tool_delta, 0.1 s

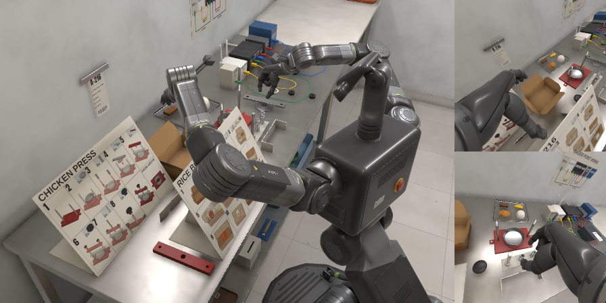R 139 805 1309, -29 95 -13, -48 -2 88, 23, tips 15 19 124, 16 70 125, 6 44 74, -10 40 65, -22 39 59. L -116 686 1021, 29 93 24, 65 0 -76, 96, tips 15 24 117, 21 -117 117, 4 -118 118, -12 -118 115, -28 -115 95. Base. Camera 1031, 0 64 77, 100 0 0

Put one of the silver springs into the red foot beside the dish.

R463527542497513509503t500499500i499504501m500500501r500500500l500500500 L500500500t500500500i500500501m500500500l500500499 B500500500
